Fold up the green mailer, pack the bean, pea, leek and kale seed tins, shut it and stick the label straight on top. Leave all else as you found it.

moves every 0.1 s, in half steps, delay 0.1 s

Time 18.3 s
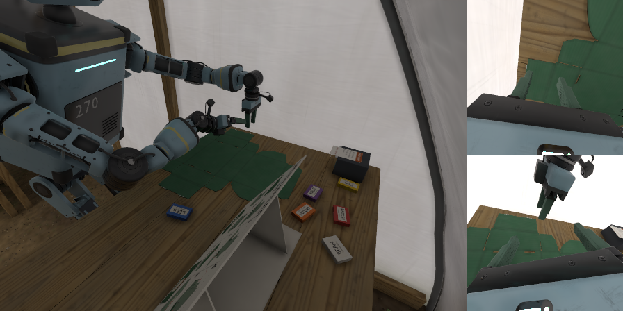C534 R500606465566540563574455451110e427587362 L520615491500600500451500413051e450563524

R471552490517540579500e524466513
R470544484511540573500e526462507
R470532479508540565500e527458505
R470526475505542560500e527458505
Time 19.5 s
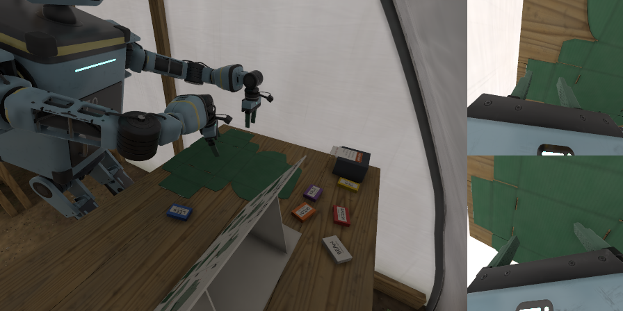C534 R482621448521595522498523403110e440564365 L520615491500600500451500413051e450563524

R480492468489534523500e510470502
R481490471489532519500e507470501
R482490473488528517500e506474504
R483490475490524516500e505478502
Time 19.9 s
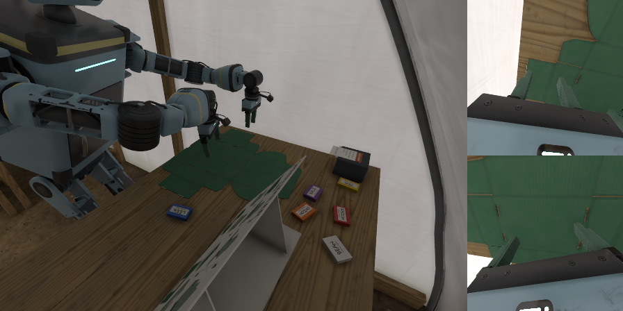C534 R477619441510599510470513405110e442557365 L520614491500600500451500413051e450563524

R488490479491522513500e505480502
R490492480491518509500e504484503
R490494485493514508500e503488501
R493492490496512504500e503488501
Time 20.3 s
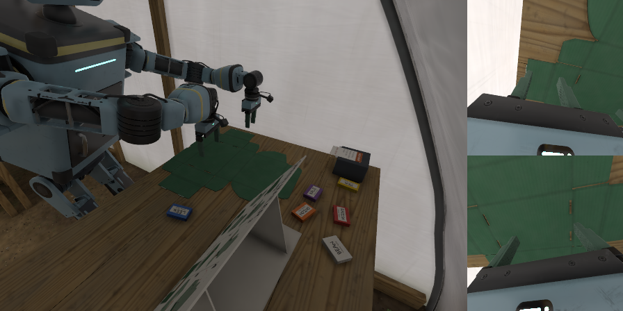C534 R475617437503600502456503410110e443553365 L520615491500600500451500413051e450564524

R495496494496508504500
R498496496
hold
hold
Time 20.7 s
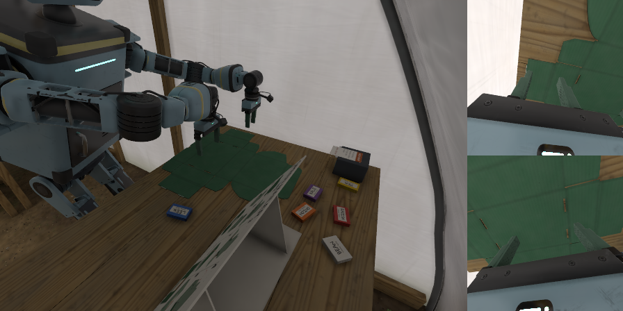C534 R474616436500600500451500413110e444551366 L520615491500600500451500413051e450563524

R499522498500500500460 L510518497
R499542498500500500460 L522534496
R497552499500500500460 L529544495
R499548498500500500464 L529540495
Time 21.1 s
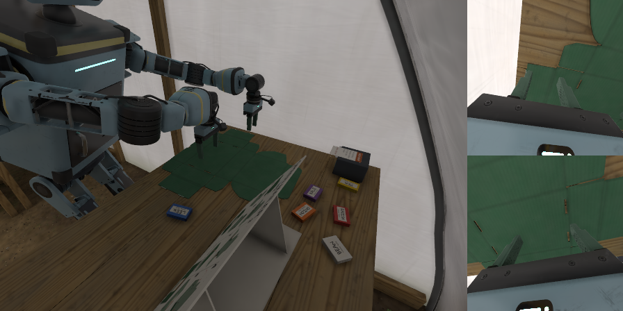C534 R474622435500600500451500413089e443554366 L523620490500600500451500413051e451564521

R497548499 L527540496
R497546499 L527540496
R499540498e495516503 L529542495
R500534496502500499500e498512501 L526542494
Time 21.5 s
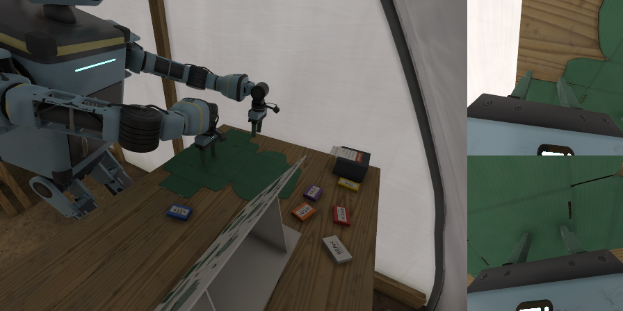C534 R473632435500600500451500413060e441559367 L529628489500600500451500413051e455566512

R499528494 L513534491
R499524494 L498526487
R499526494 L490518485
L490508480
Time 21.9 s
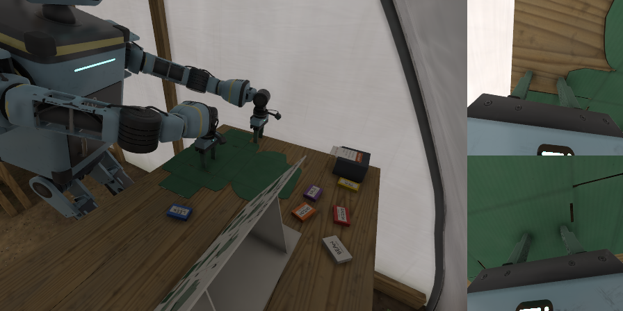C534 R473635435500600500451500413060e441560368 L530634488500600500451500413049e457567505

L491504482
L496498487
L496486488
L495472485498500501500
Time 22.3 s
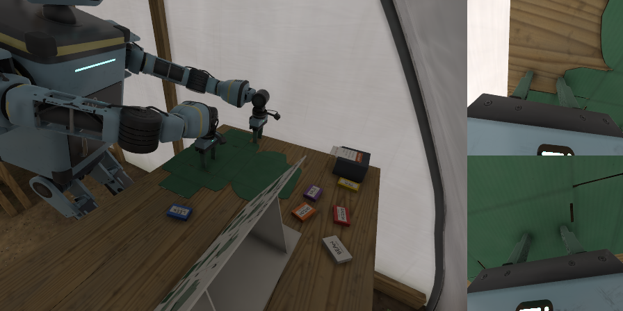C534 R473635435500600500451500413060e441560367 L530634486501600501451501413048e456568506

L491460478
L488454470
L479452457
L473454444e500490513
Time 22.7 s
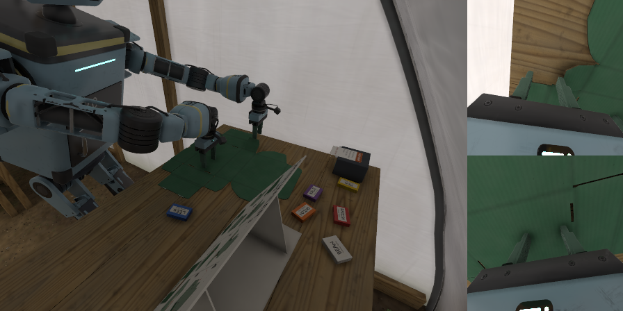C534 R473635435500600500451500413060e441560367 L528623483501600502452502412047e456566510

L465468433
L461486426
L463500429
L465508435
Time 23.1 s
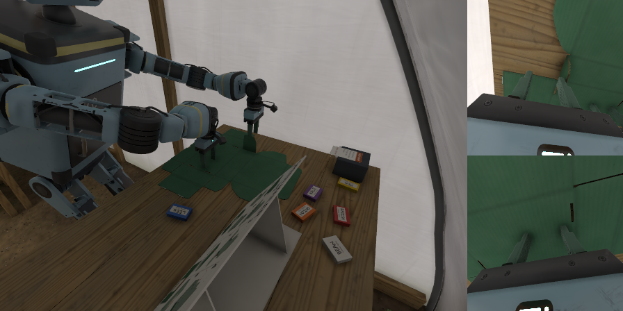C534 R473635435500600500451500413060e441561367 L521619470500600501451501413050e456566511

L466526441
L473540449
L481548462
L487552473498500501500
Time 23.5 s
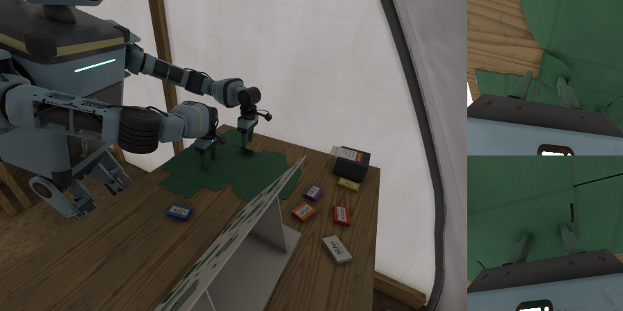C534 R473635435500600500451500413060e441561367 L514625459500600501451501413050e455571507

L492544484
L491530495
L469504520
L440492545e469504578
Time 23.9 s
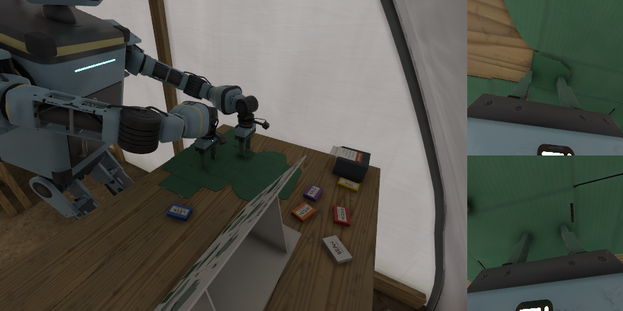C534 R473635435500600500451500413060e441561367 L512631456501600499451500413050e453574505

L432486569e462496595
L442484577
L456488587
L467492592
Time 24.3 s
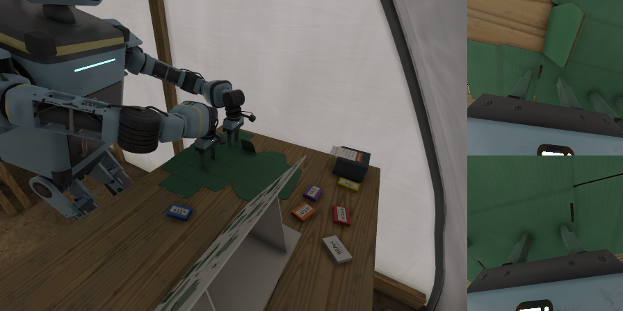C534 R473635435500600500451500413060e441560367 L498629470501600500451500413051e445574522

L473496594
L475496595
L475496595
L475496595
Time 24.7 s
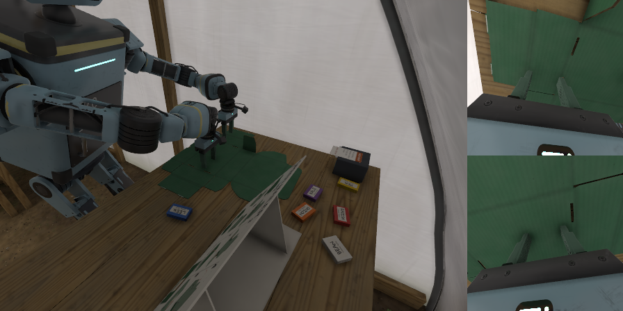C534 R473635435500600500451500413060e441560367 L492627490501600500451500413051e435570539

L474498596
L475502590
L481522574
L486542554
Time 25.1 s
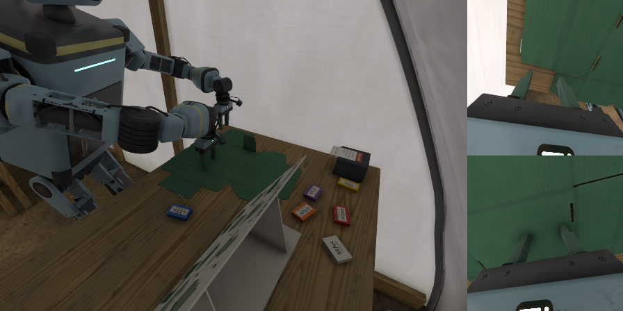C534 R473635435500600500451500413060e441560367 L485628511501600500451500413051e422562553

L490546525
L493534499
L494518483
L492508479
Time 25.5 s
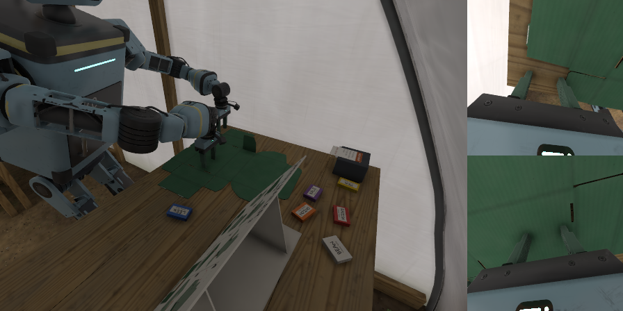C534 R473635435500600500451500413060e441560367 L483634514501600500451501413049e420562554

L493504481
L496498487
L496486487
L495474485
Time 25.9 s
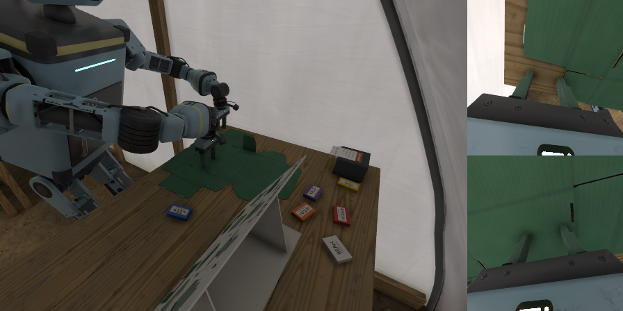C534 R473635435500600500451500413060e441560367 L482634513501600501451502413048e420563554

L493462477
L488454470e504482504
L481452456e504482504
L474458444
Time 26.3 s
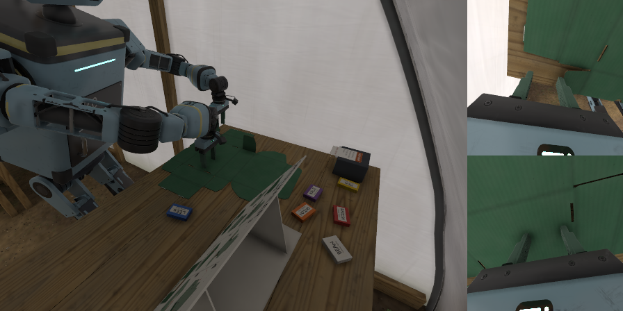C534 R473635435500600500451500413060e441560367 L481624510501600502451502413048e420559555

L466470432
L463486425
L466498432
L465510435
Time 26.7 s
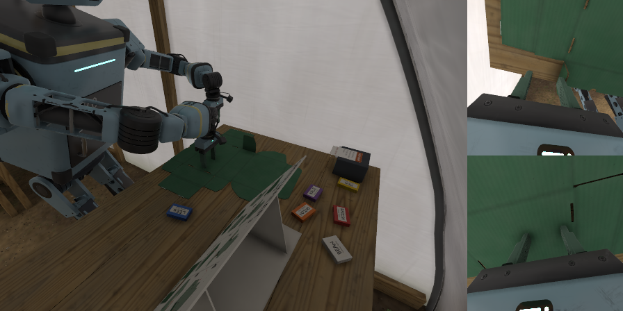C534 R473635435500600500451500413060e441561367 L474618497501600501451501413050e422559554

L466528441
L472540447
L481548461
L486552471498500501500
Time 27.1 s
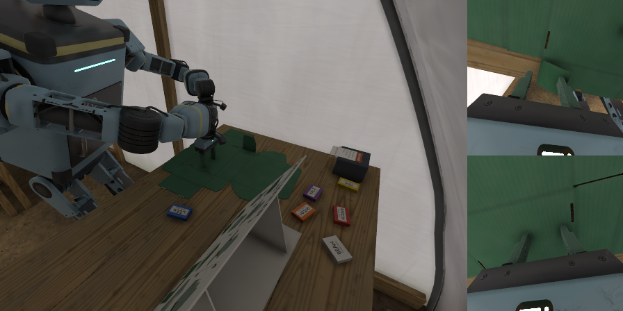C534 R473635435500600500451500413060e441561367 L467625485500600501451501413050e425566549

L492544484
L496532493
L501518497
hold
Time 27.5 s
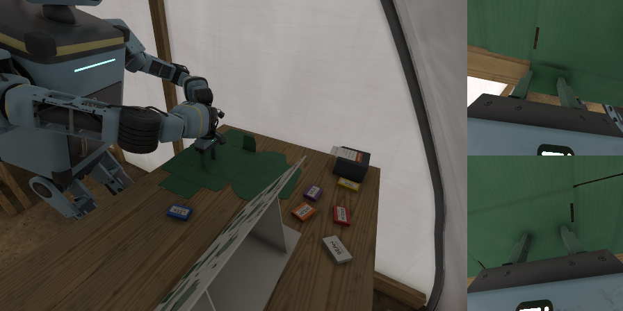C534 R473635435500600500451500413060e441560367 L465632482500600500451500413050e425571547

hold
L539500485503500501530
L576488469
L592484457
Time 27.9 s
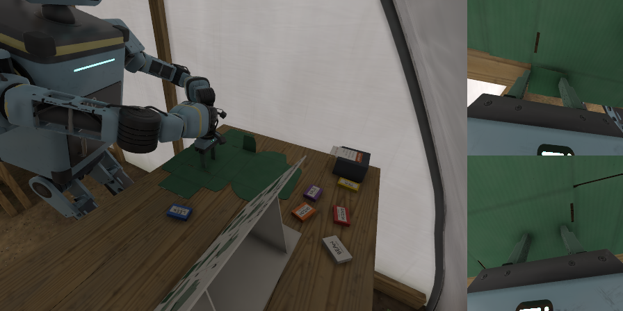C534 R473635434501600500451500413060e441561367 L470631480500600500451500413066e426572545

R497520495 L578482459e552506448
R494488483 L558490451
R489454465 L544498440
R487434446 L529514437499500498500
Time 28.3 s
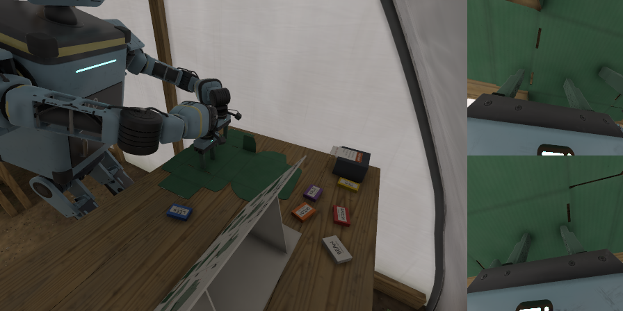C534 R472632432500600500451500413060e442560365 L485629470499600500451500413080e438575533

R482444431e503462420 L515530448
R481466420e495472413 L505538473
R481482411e489482410 L502534495
R480492405e481490407 L496530504
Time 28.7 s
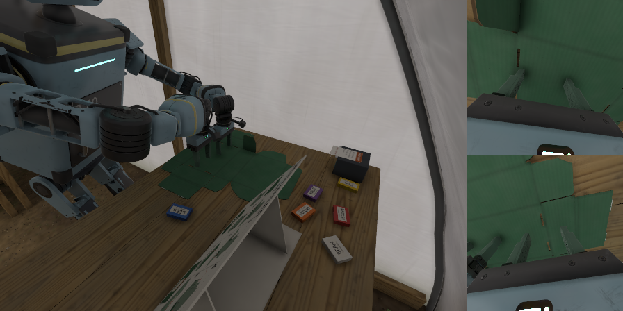C534 R468621414501600501451501413060e442552343 L489634461500600500451500413080e442579523

R481490407e476490411 L494530505
R483490406e471488414
R484494414e470490421 L494532505
R492496448
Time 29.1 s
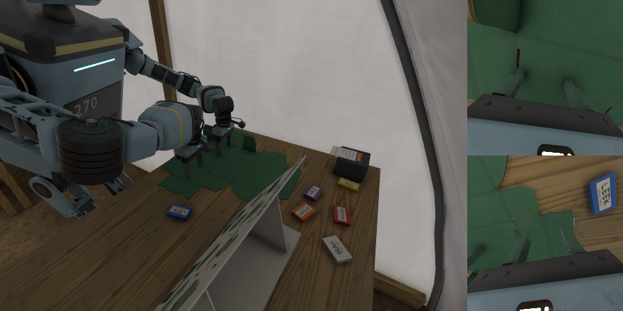C534 R464619396501600501451501413060e437550328 L489634461501600499451500413080e442579523

R498500483
hold
hold
hold
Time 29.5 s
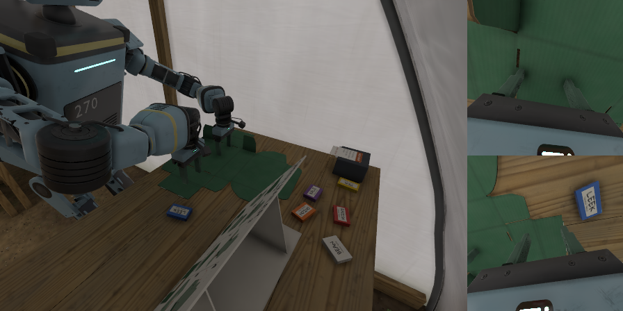C534 R463619392500600501451501413060e435550322 L489634461501600499451500413080e442579523

hold
R505500502
R507502501
hold
hold
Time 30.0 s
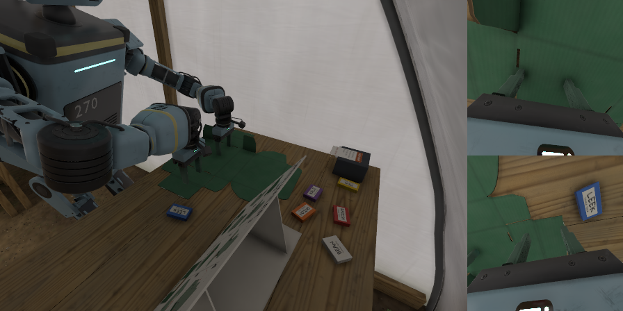C534 R464619392500600501451501413060e435550322 L489634461501600499451500413080e442579523

hold
R518528482
R533554464
R540568454
R536562460
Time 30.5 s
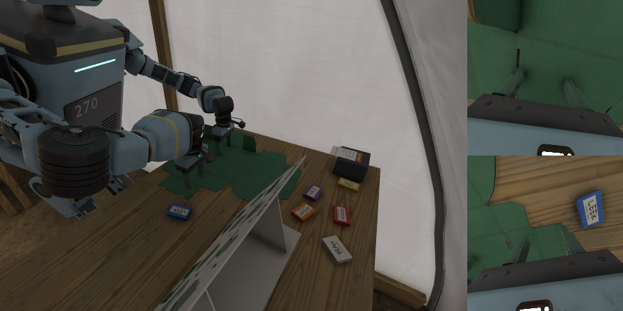C534 R467625388500600500451500413060e434552321 L489634461501600499451500413080e442579523

R526550480
R518534505
R513518518e511504523
R512504521
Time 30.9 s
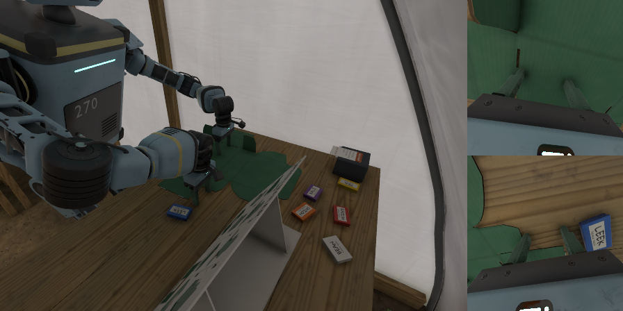C534 R473635383500600501451500413060e433558322 L489634461501600500451500413080e442579523

R511500517500500500500
R508494512
R509484513
R510470515
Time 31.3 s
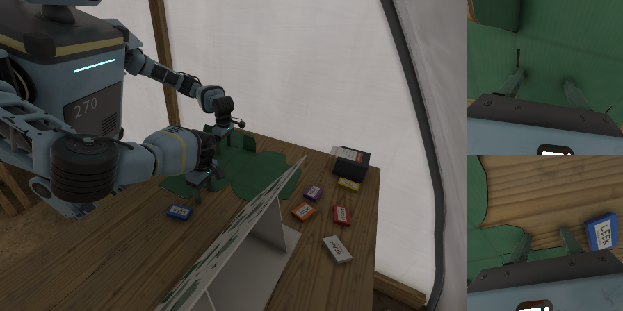C534 R473635385499600499451499413058e434557324 L489634461501600500451500413080e442579523

R513458522
R517452530
R524448544
R529454555
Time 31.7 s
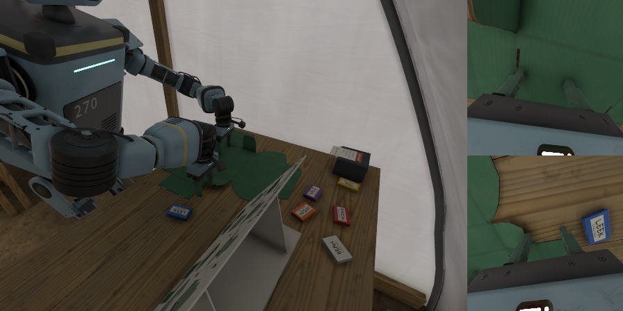C534 R475627387499600499451499413057e436553325 L489634461501600500452500412079e442579523

R537466566
R540486572e527490569
R541498569
R539510566
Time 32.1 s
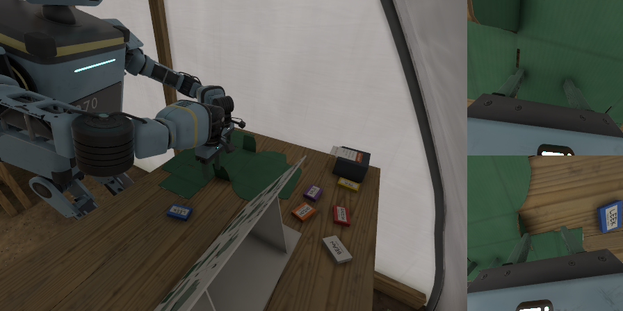C534 R481619399500600500451500413060e441550336 L489634461501600500452500412079e442579523

R535526558
R530540552
R524550539
R519552529
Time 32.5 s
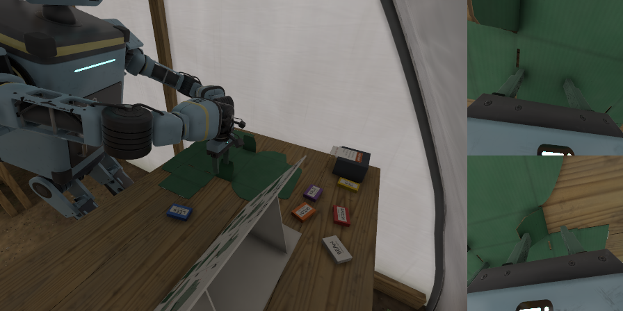C534 R488624412500600500451500413060e443553352 L489634461501600500452500412079e442579523

R512542516
R501530511
R469508518e500498491
R432490529
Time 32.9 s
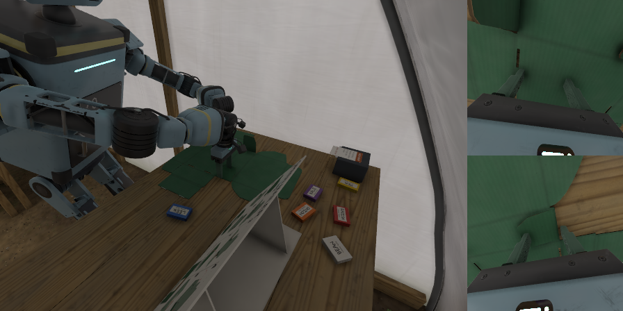C534 R490632416500600500451500413060e442558359 L489634461501600500452500412079e442579523

R410484526
R408484512
R409488496e498494454
R410494484e495494453
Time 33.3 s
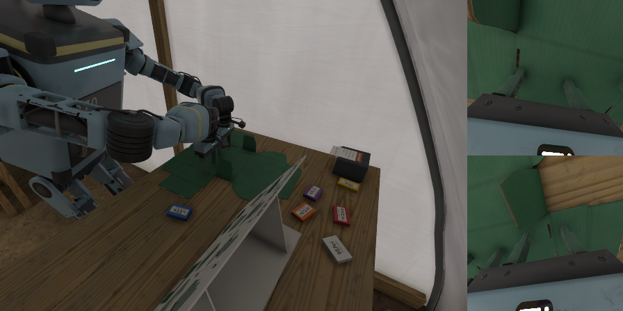C534 R473629421501600500451501413060e442557352 L489634461501600499452500412079e442579523

R409496478e492498453
R406496477e490502456
R408498476e490504462
R408498476
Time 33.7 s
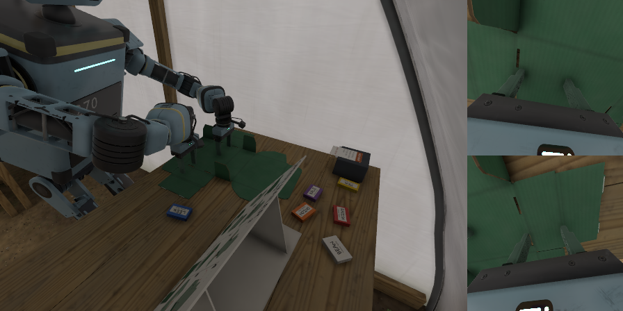C534 R453628416501600500451501413060e441556342 L489634461501600499452500412079e442579523

R408498476
R411502477
R428522480
R446542486e488526495
